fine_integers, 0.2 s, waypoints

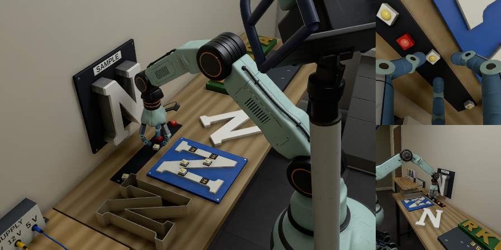R 535 -172 902, 0 1 -100, -32 95 1, 42, tips 0 -29 147, 25 14 147, -26 15 147. Base. Camera -49 793 1798, 34 -72 -60, -92 -39 -5
53456,-17167,90189,5097,-30994,-177,4248,0,-2912,14707,2502,1444,14655,-2577,1482,14669,0,0,0

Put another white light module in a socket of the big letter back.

54346,-17735,89272,5265,-31008,-55,4238,0,-2962,14743,2509,1448,14650,-2549,1476,14664,-5,12,0
